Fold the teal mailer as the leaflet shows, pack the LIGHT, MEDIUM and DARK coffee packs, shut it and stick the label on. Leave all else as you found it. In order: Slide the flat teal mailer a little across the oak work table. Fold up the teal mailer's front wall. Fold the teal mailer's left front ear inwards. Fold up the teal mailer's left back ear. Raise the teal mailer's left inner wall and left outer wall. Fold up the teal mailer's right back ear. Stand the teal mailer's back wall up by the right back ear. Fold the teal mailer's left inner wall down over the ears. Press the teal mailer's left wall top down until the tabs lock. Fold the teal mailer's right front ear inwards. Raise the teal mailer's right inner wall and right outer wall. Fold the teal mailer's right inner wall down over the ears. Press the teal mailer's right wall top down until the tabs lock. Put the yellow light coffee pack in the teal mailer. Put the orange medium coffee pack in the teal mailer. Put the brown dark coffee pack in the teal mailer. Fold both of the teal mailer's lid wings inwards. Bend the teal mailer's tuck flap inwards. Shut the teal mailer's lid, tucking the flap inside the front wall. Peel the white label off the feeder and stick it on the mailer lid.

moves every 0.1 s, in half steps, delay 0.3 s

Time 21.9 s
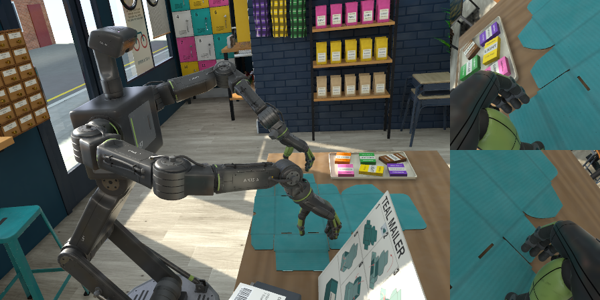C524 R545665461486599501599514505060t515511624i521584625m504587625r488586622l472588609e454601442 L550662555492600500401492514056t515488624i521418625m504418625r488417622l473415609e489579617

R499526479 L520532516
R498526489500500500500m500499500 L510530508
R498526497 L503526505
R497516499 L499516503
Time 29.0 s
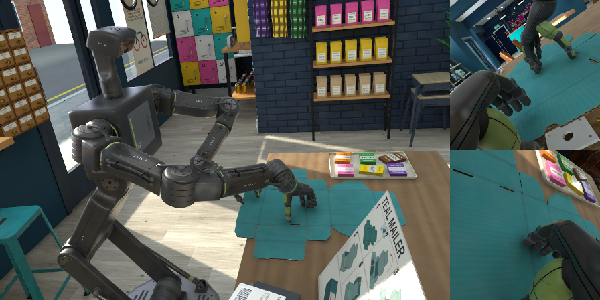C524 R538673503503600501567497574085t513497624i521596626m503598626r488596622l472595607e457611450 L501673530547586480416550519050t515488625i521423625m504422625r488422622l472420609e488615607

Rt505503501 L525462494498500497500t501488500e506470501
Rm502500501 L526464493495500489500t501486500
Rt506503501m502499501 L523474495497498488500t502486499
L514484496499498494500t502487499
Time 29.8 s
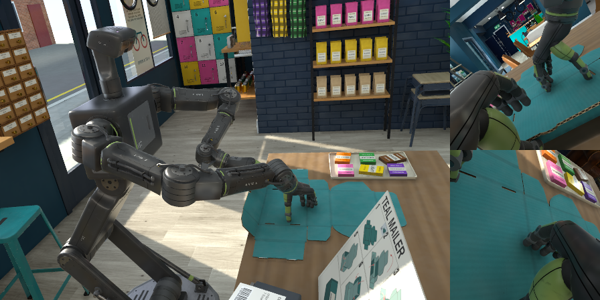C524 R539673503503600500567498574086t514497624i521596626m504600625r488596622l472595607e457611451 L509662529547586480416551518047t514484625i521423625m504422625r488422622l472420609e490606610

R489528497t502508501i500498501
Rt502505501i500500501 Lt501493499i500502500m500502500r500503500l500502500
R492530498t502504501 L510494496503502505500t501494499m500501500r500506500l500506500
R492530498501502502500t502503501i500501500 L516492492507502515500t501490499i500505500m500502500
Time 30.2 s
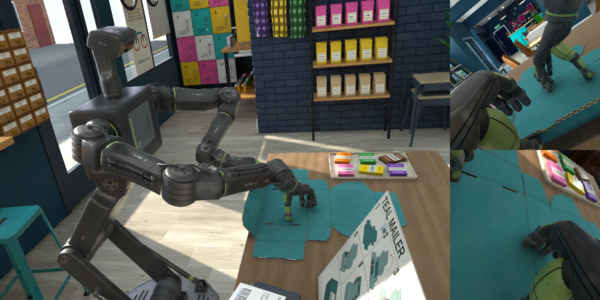C524 R538673503502600500567498574084t513498624i521594625m503600625r488596622l472595607e457611451 L509662529547586480416551518045t515483624i521423625m504422625r488422622l472420609e490606610

R492530498 L521490489506502517500t502482497i499508499m500503499
Rt503505501i500501500 L524490485505504516500t503472493i499512497m500506498
Rt503506501 L526488481502502503500i499509498e505480492
L526486477497500492500t502504501i500496501m500501501e504490481
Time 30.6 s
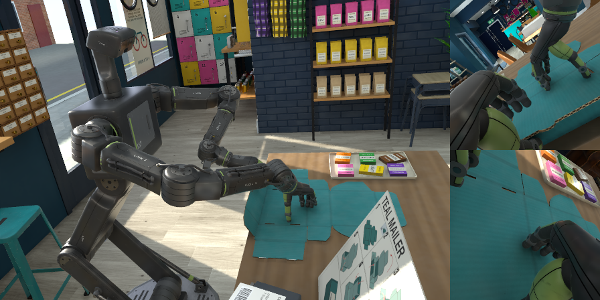C524 R538673503502600501568498573083t512497624i521593626m504598625r488596622l472595607e457611451 L510661528541589482413544521043t514483624i521426625m504424625r488428622l472426609e490604611

Rt503507501i500500499 L528488477495500484500t500514503r500499500l500499500
L533496484495498484500t500518504i501493502
L537506491497498488500t501510501
R493530497501502502500t503505501i500501500 L540512492
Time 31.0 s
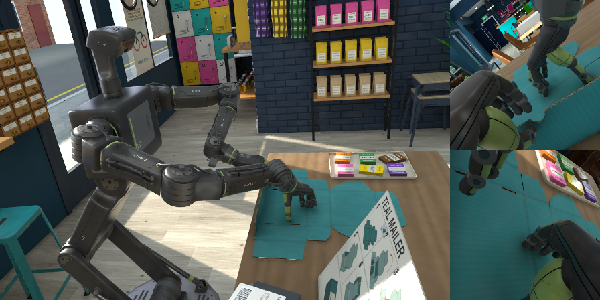C524 R538673503502600501568498574083t512497624i521593626m504598625r488596622l472595607e457611451 L515659525540590482413544522026t515471623i520432624m504428624r488428622l472426609e491600609

Rt503504501 L537518491t501500500
Rt504504501i500502500 L532524491501500502500t500498500e501504490
Rt504503501 L531528493500500504500t500496500
L529530494500500504500t500495500
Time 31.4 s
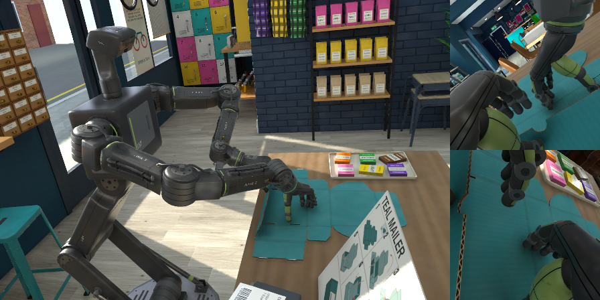C524 R538673503502600501568498573083t511497624i521593625m504597624r488596622l472595607e457611451 L523659523546586481416550521043t515486625i521428626m504427625r488427622l472425609e491602607

Rm500500501 L521526496502500503500t501493500
R492530495t504502501i500501500 Lt502491500
Lt503489500
Lt503488500
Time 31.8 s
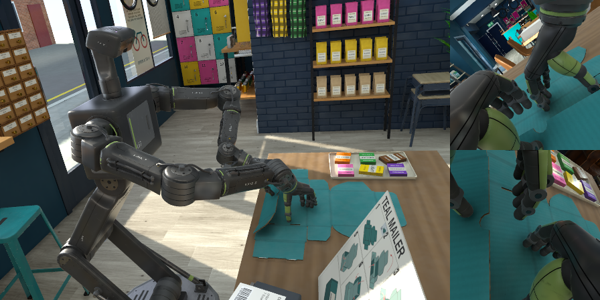C524 R538673503502600501568498573084t511497624i521594625m504598625r488596622l472595607e457611451 L527663521543588481414547522045t513487625i521428626m504427625r488427622l472425609e491602606

Rt505503500i500499500 Lt503487500
Rt505505501i500498501m501498501 Lt504486499
L507510503502500503500t504485499
Rt504504501i500499500 L493494507504500514500t504484498
L483484506506500520500t504485498
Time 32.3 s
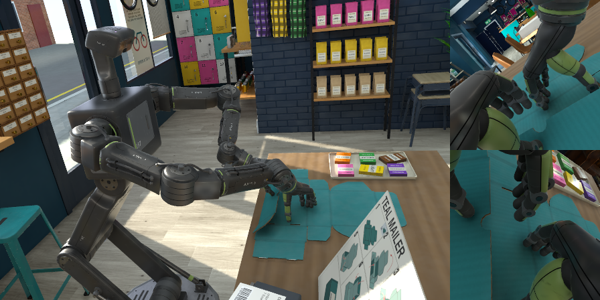C524 R538673503503600500568498573084t510498624i521595625m503598625r488596622l472595607e457612451 L527663521542589481414545522043t513485625i521428626m504427625r488427622l472425609e491602605

Rt504505501 L474484507507502526500t502489498e502464511
Rt503505501i500501500m499500501 L464492511508502528500t501494499e501466506
Rt503504501 L460500516508502528500t500498500
Ri500501500 L458508519509502525500t499502500
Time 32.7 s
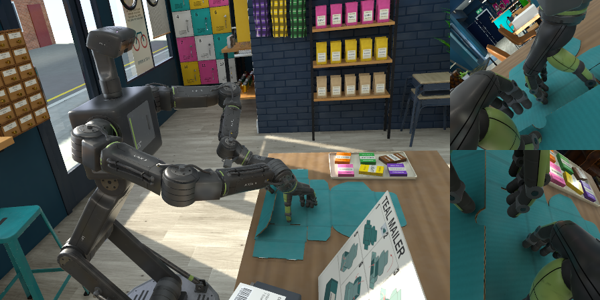C524 R539673503502600501568498573084t512496624i521593626m505597625r488596622l472595607e457611451 L523661522530594485409533524030t517472624i521428626m504428625r488427622l472425609e492597608

Ri500501500 L460512523507502522500t499504501
Rt503503501 L470510516504502514500t498505501
Lt498507501
hold
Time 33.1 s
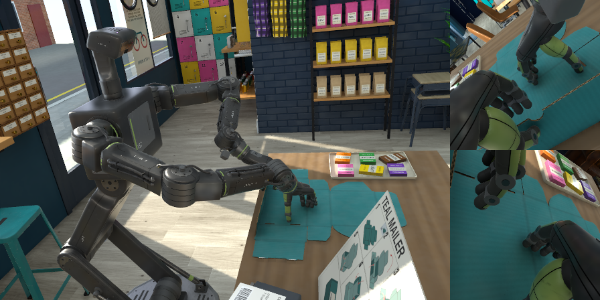C524 R539673503502600501568498573085t512496624i521594626m504597625r488596622l472595607e457612451 L515661525513599489405515526027t517470623i521428626m504428625r488427622l472425609e492594610

Lt499505500
Rt503504501
hold
L498492504
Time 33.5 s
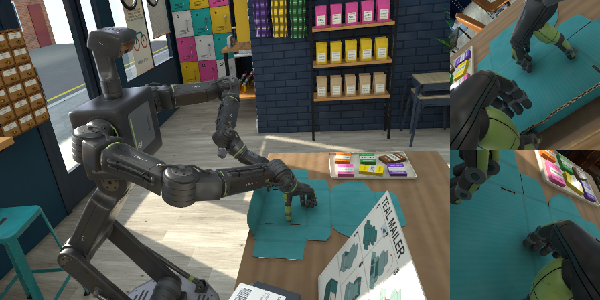C524 R539673504502600501568497573085t512496624i521595626m504596625r488596622l472595607e457612451 L511663528507599491404509527034t515476624i521428626m504428625r488427622l472425609e491594611

R490532495 L492472514
R490534495 L488454529497500499500t500499500i500501500m500501500l500501500e492468536
L484458546491500496500
L484474557483500492500
